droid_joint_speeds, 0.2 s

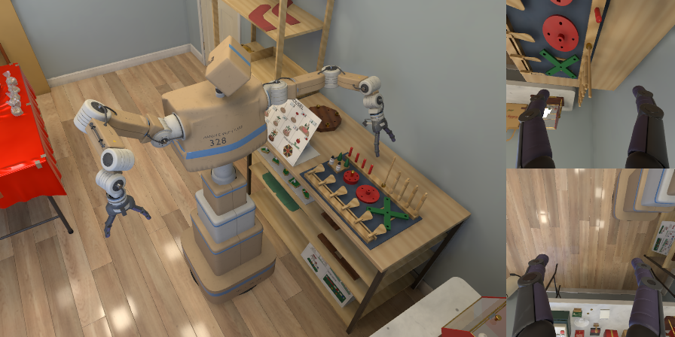R joints -6 133 0 104 -70 39 23, 288 -520 345, 0 0 -100, 0 100 0, 126, tips 0 -74 146, 0 74 147. L joints 100 90 -88 81 -70 -5 4, 397 668 261, 51 14 -85, -25 97 0, 126, tips 0 74 146, 0 -74 147. Torso joints 563. Base. Camera 1149 -550 1417, -59 37 -72, 52 85 2

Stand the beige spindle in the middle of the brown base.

[0.00, 0.00, 0.00, 0.00, 0.00, 0.00, 0.00, 0.00, 0.000, 0.000, 0.000, 0.000, 0.000, 0.000, -0.11, -0.01, -0.08, -0.02, 0.19, 0.03, 0.01, 0.13, 0.000, -0.054, 0.000, 0.000, 0.052, 0.000, 0.000, 0.000, 0.000, 0.00]
